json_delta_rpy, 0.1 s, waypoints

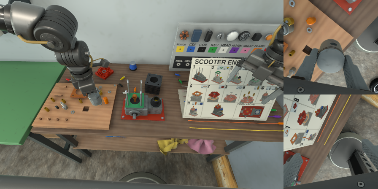R 429 -341 266, 0 0 -100, -76 -65 0, 110. L 449 221 167, 1 0 -100, -90 -43 0, 46. Base. Camera 125 3 607, 61 3 -79, 5 -100 0

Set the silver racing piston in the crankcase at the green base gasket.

{"right": {"position": {"x": -0.9, "y": -1.1, "z": -0.8}}, "left": {"position": {"x": 17.9, "y": -54.4, "z": 62.2}, "rotation": {"roll": -0.4, "pitch": 0.1, "yaw": 13.8}, "grip": 0.35}}
